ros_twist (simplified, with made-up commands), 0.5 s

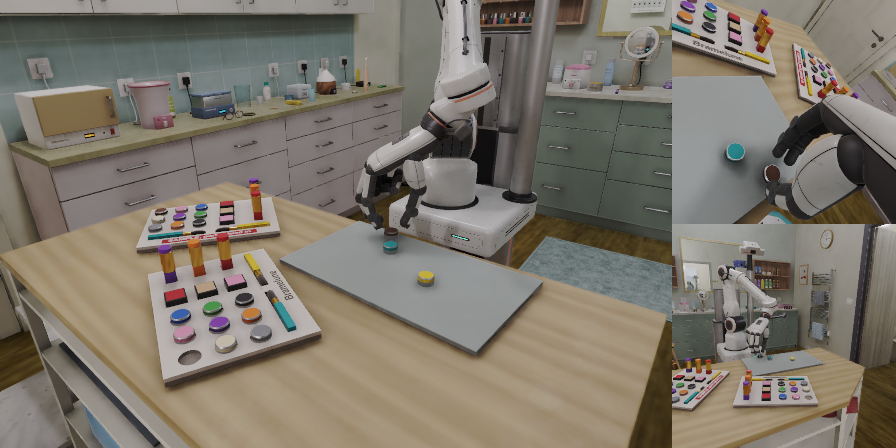R 405 51 54, 0 -1 -100, 53 -85 1, 34, tips 21 39 176, 33 94 178, 9 94 178, -14 57 94, -30 55 85. Base. Camera 1120 524 421, -69 -60 -40, -65 76 -3

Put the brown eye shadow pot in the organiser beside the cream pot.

twist: {linear: {x: -0.002, y: 0.002, z: -0.035}, angular: {x: 0.00, y: 0.00, z: -0.01}}
gripper: {position: 0.022}
thumb: {thumb_x: 0.000, thumb_y: 0.016, thumb_z: 0.000}
index: {index_x: 0.000, index_y: -0.011, index_z: 0.000}
middle: {middle_x: 0.000, middle_y: -0.009, middle_z: 0.000}
ring: {ring_x: 0.000, ring_y: 0.000, ring_z: 0.000}
little: {little_x: 0.000, little_y: 0.000, little_z: 0.000}
cmd_vel: {linear: {x: 0.000, y: 0.000}, angular: {z: 0.000}}
